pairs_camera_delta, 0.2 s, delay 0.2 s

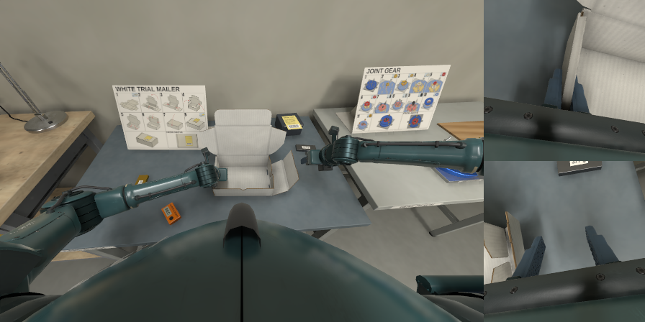R 277 1 637, 0 13 99, 100 -2 1, 60. L -110 57 698, -1 6 100, 100 -1 1, 9. Base. Head 0 50. Camera 601, 0 -64 -76

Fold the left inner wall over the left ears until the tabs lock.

R: position x=-15 y=+13 z=+19 | L: position x=-2 y=+1 z=+4 rotation rx=+1.3 ry=-0.4 rz=+0.1 grip=-3 | base forward=+0 left=+0 turn_left=+0.0
